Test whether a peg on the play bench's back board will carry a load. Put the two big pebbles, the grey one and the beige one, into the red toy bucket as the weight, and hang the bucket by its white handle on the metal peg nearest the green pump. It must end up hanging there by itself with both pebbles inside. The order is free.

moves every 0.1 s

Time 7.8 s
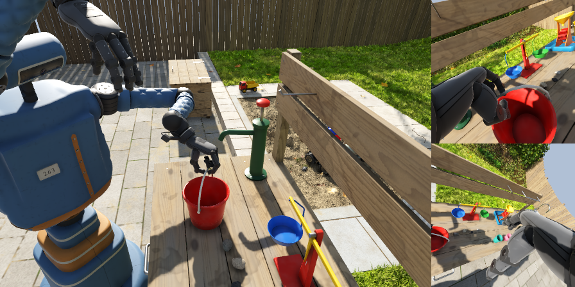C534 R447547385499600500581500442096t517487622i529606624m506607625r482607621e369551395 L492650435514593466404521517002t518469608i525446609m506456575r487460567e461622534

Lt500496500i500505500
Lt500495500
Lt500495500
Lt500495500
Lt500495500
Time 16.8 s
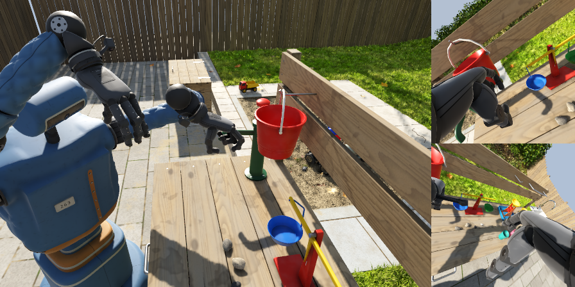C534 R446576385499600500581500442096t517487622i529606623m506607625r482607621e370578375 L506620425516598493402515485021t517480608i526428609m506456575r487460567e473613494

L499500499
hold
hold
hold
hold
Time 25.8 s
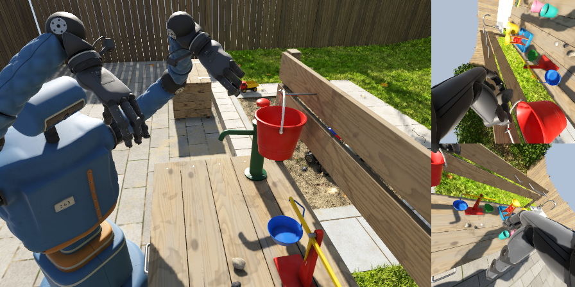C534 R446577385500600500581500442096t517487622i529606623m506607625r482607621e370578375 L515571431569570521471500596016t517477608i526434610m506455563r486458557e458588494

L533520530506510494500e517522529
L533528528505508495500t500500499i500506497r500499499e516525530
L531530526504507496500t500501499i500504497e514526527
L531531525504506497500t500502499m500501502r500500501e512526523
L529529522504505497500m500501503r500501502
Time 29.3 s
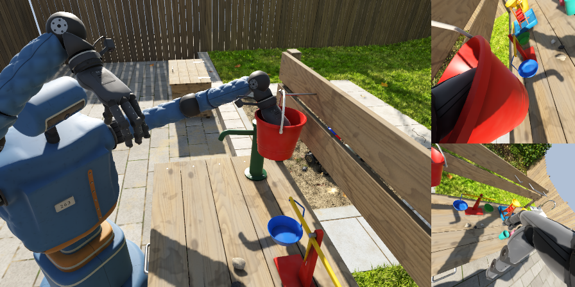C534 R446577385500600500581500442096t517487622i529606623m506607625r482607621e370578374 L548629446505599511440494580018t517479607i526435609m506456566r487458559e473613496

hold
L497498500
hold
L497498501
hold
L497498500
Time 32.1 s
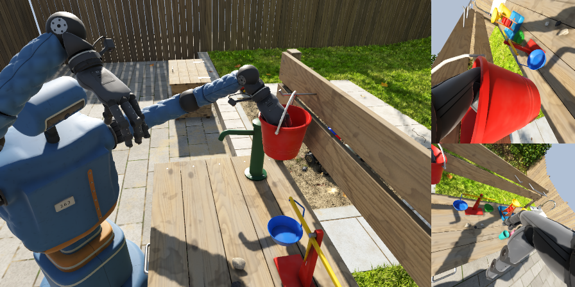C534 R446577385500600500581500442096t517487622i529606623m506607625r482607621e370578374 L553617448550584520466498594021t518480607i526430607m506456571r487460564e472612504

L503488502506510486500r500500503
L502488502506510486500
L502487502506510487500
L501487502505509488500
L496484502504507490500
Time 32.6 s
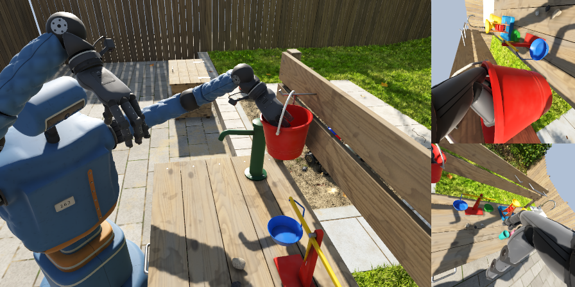C534 R446577385500600500581500442096t517487622i529606624m506607625r482607621e370578374 L556611449573567517483494598024t517481607i526426609m506456575r487460567e471614510

L488481501503506492500
L479477500
L473475500
L470473498e494487502
L470474497e494485500
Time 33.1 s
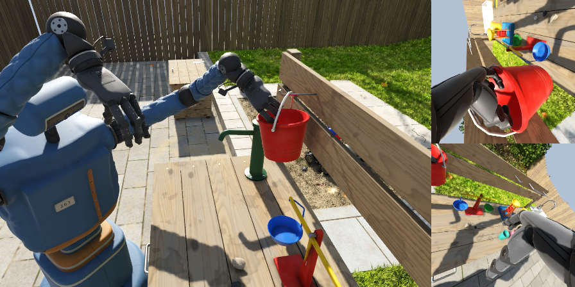C534 R446577385500600500581500442096t517487622i529606623m506607625r482607621e370578374 L545599449578561515488492599024t517481607i526426609m506456575r487460567e469610514

L470475495500501502500
L470477489500503504500
L467479479501505506500
L465481471501507509500
L464482466500508511500
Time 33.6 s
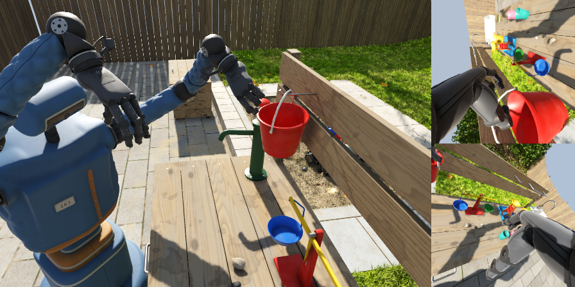C534 R446577385500600500581500442096t517487622i529606623m506607625r482607621e370578374 L529588440573568510496491599024t517482607i526426609m506456575r487460567e466601507

L465485464500509511500
L466491463500510511500e493485467
L469500462500510512500e494490469
L475513463500509511500
L482527464500508510500
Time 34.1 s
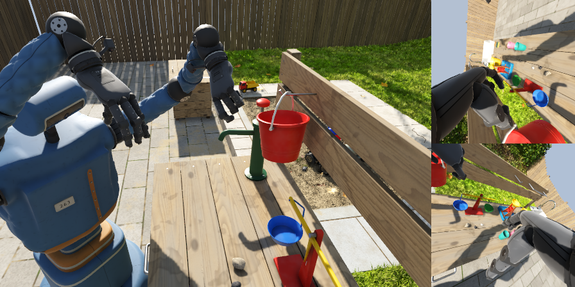C534 R446577385500600500581500442096t517487622i529606623m506607625r482607621e370578374 L511587419557582498515492598024t517482607i526426609m506456575r487460567e464595491

L489536468500507509500
L493541472500507508500
L496543476499506507500
L500545479500505506500e511525493
L502546480500504505500e510523492
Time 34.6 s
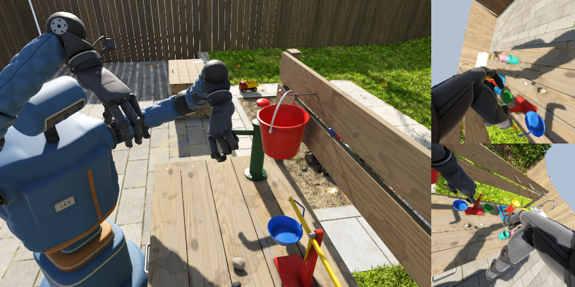C534 R446577385500600500581500442096t517487622i529606623m506607625r482607621e370578374 L509610404544589492528495596024t517482607i526426609m506456575r487460567e470607486

L503547481500504505500e508525494
L504547483499504505500
L505547484500503504500
L506547484500503504500
L505547484500504504500
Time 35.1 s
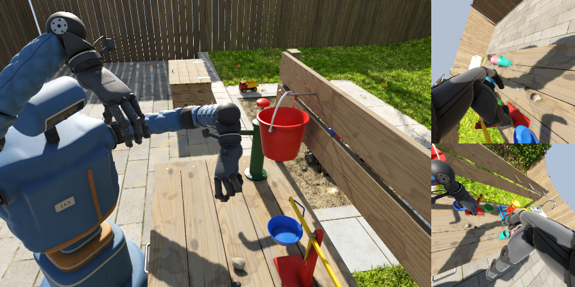C534 R446577385500600500581500442096t517487622i529606623m506607625r482607621e370578375 L512638394535593489535498594024t517482607i526426609m506456575r487460567e474621483

L505547484500504504500
L505547484500503504500e500523483
L505547484500503504500e498522481
L505546484499504503500e497524477
L505546484500503503500e494523473
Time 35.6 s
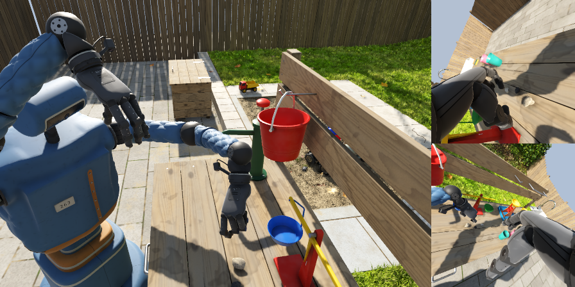C534 R446577385500600500581500442096t517487622i529606623m506607625r482607621e370578374 L515665385527595487541501591024t517482607i526426609m506456575r487460567e475634474

L504541486500503503500e492518471
L502531489500502503500
L501520493500501502500
L499509497
hold
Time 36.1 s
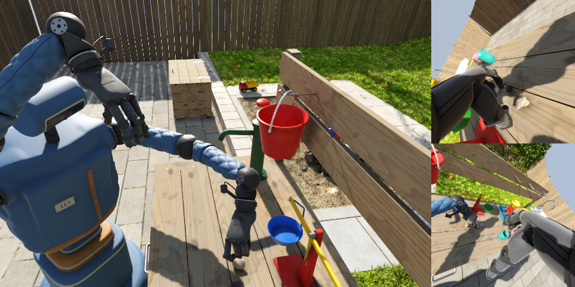C534 R446577385500600500581500442096t517487622i529606623m506607625r482607621e370578375 L517680379521597486544503590024t517482607i526426609m506456575r487460567e471641464

hold
hold
hold
hold
L498498501
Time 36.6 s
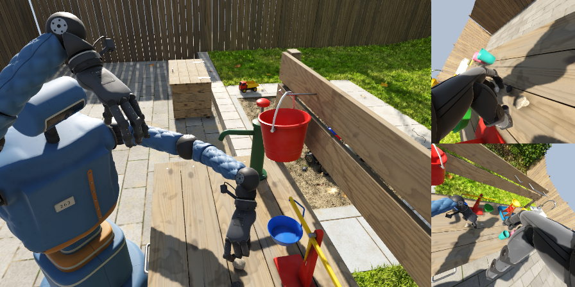C534 R446577385500600500581500442096t517487622i529606624m506607625r482607621e370578374 L517680379522597486544503590024t517482607i526426609m506456575r487460567e471641464

L499498501
hold
hold
hold
hold
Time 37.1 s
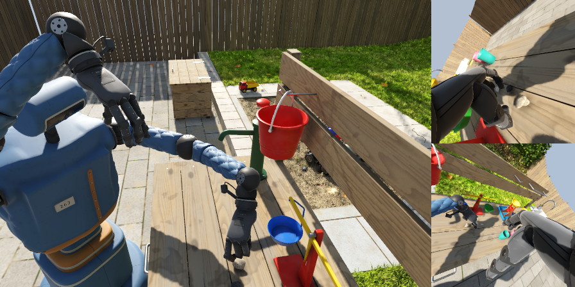C534 R446577385500600500581500442096t517487622i529606623m506607625r482607621e370578374 L518680379522597486544503590024t517482607i526426609m506456575r487460567e471641463

hold
hold
hold
hold
hold
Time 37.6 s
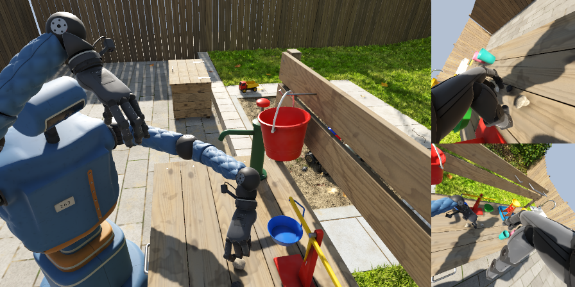C534 R446577385500600500581500442096t517487622i529606623m506607625r482607621e370578374 L518680379522597486544503590024t517482607i526426609m506456575r487460567e471641463

hold
hold
hold
hold
hold
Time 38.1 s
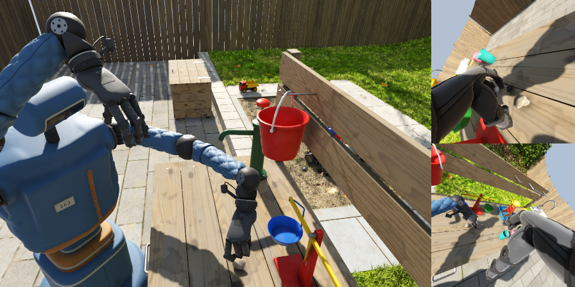C534 R446577385500600500581500442096t517487622i529606623m506607625r482607621e370578374 L518680379522597486544503590024t517482607i526426609m506456575r487460567e471641463

hold
hold
hold
hold
hold
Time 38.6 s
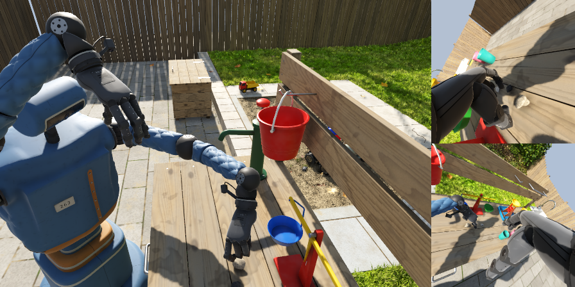C534 R446577385500600500581500442096t517487622i529606624m506607625r482607621e370578374 L518680379522597486544503590024t517482607i526426609m506456575r487460567e471641463

hold
hold
hold
hold
hold
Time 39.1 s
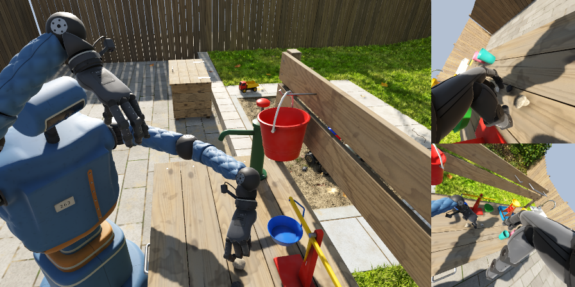C534 R446577385500600500581500442096t517487622i529606623m506607625r482607621e370578374 L518680379522597486544503590024t517482607i526426609m506456575r487460567e471641463

hold
L497509501t500504501i500496500
L497520500500501499500
L498525500
L497523500
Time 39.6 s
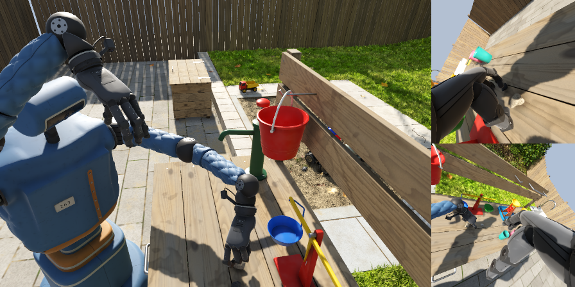C534 R446577385500600500581500442096t517487622i529606623m506607625r482607621e370578374 L517688379522597486545502589030t517485608i527422609m506456575r487460567e471645463

L497521501
L498517501
L498515501
L497513501
L497507501
